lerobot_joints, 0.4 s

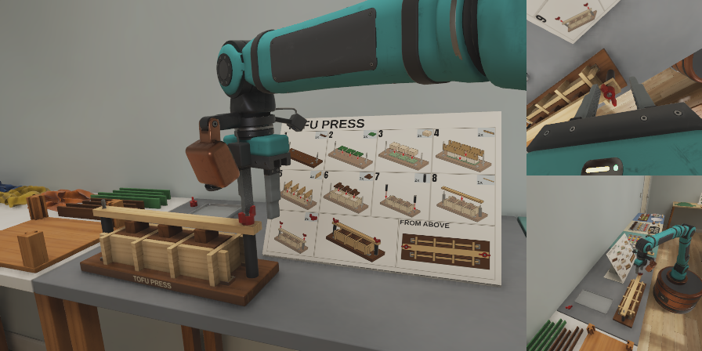R joints -48 20 71 0 89 -100, 593 590 993, -1 0 -100, -53 -85 0, 53. Base. Camera -2 407 1185, 94 27 -22, 26 -96 -7
{"j1.pos": -47.9, "j2.pos": 19.7, "j3.pos": 71.3, "j4.pos": 0.2, "j5.pos": 89.0, "j6.pos": -100.3, "grip.pos": 48, "forward.pos": 0.0, "left.pos": 0.0, "turn_left.pos": 0.0}

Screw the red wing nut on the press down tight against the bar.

{"j1.pos": -49.3, "j2.pos": 20.6, "j3.pos": 70.7, "j4.pos": 0.1, "j5.pos": 88.5, "j6.pos": -99.0, "grip.pos": 48, "forward.pos": 0.0, "left.pos": 0.0, "turn_left.pos": 0.0}
